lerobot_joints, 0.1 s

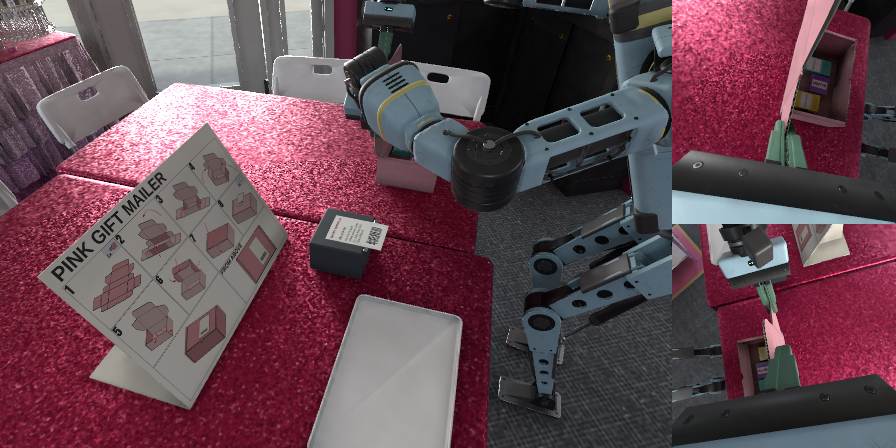R joints 117 3 -73 51 102 -83 -48, 613 58 291, -5 49 -87, 99 11 0, 0. L joints 95 42 -64 86 95 -77 -43, 579 174 174, 6 -51 -86, -99 -13 1, 2. Torso joints 411. Base. Camera 299 1027 669, 31 -69 -66, -91 -41 -1
{"right_j1.pos": 116.6, "right_j2.pos": 3.5, "right_j3.pos": -73.1, "right_j4.pos": 51.4, "right_j5.pos": 101.8, "right_j6.pos": -83.4, "right_j7.pos": -48.4, "right_grip.pos": 0, "left_j1.pos": 94.8, "left_j2.pos": 41.6, "left_j3.pos": -64.2, "left_j4.pos": 86.5, "left_j5.pos": 94.5, "left_j6.pos": -77.5, "left_j7.pos": -43.3, "left_grip.pos": 2, "t1.pos": 410.9, "forward.pos": 0.0, "left.pos": 0.0, "turn_left.pos": 0.0}

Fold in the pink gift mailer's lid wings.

{"right_j1.pos": 116.6, "right_j2.pos": 7.2, "right_j3.pos": -75.0, "right_j4.pos": 60.3, "right_j5.pos": 103.2, "right_j6.pos": -81.4, "right_j7.pos": -43.3, "right_grip.pos": 0, "left_j1.pos": 94.7, "left_j2.pos": 41.6, "left_j3.pos": -64.3, "left_j4.pos": 86.5, "left_j5.pos": 94.4, "left_j6.pos": -77.3, "left_j7.pos": -43.3, "left_grip.pos": 0, "t1.pos": 411.7, "forward.pos": -0.1, "left.pos": 0.0, "turn_left.pos": 0.0}
